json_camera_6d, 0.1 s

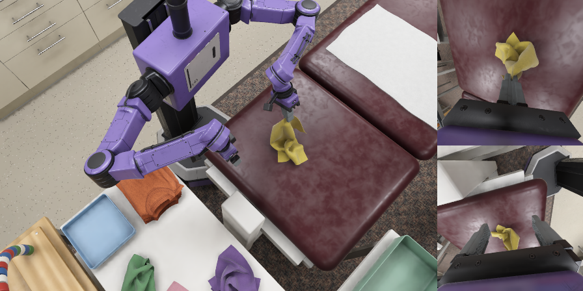R 31 22 1112, 21 24 95, -64 -69 33, 90. L 264 -106 1225, 30 63 72, -55 -50 67, 2. Base. Camera 2024, -4 -40 -92
{"right": {"position": [0.031, 0.022, 1.112], "rotation": [-0.735, 0.678, -0.009, -0.643, -0.693, 0.325], "gripper": 0.090}, "left": {"position": [0.264, -0.106, 1.225], "rotation": [-0.777, 0.598, -0.196, -0.554, -0.500, 0.666], "gripper": 0.002}, "base": [0.000, 0.000, 0.000]}

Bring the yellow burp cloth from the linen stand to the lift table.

{"right": {"position": [0.050, 0.021, 1.118], "rotation": [-0.720, 0.694, -0.007, -0.659, -0.681, 0.320], "gripper": 0.090}, "left": {"position": [0.237, -0.117, 1.274], "rotation": [-0.766, 0.608, -0.209, -0.582, -0.516, 0.629], "gripper": 0.000}, "base": [0.000, 0.000, 0.000]}
